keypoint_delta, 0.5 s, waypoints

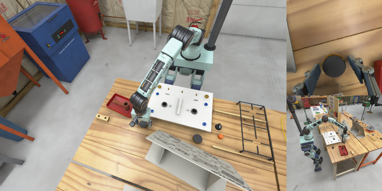R -54 827 348, 0 100 1, -95 0 30, 72. Base. Camera 1717, -5 82 56, 100 6 0

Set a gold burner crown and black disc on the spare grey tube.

R501505500474500508522499492 B500500500
